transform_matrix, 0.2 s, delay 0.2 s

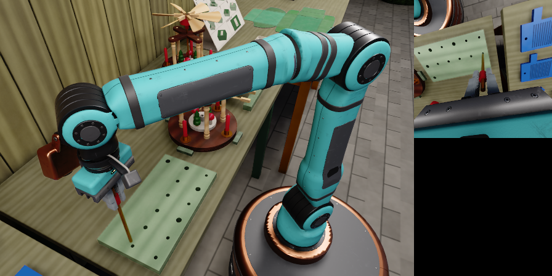R 306 552 226, 0 0 -100, -28 96 0, 15. Camera -76 694 742, 49 -54 -68, -75 -67 0
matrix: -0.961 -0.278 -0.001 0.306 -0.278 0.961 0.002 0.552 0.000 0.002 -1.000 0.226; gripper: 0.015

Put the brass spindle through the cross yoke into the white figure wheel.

matrix: -0.958 -0.286 -0.002 0.319 -0.286 0.958 0.001 0.522 0.001 0.001 -1.000 0.266; gripper: 0.006
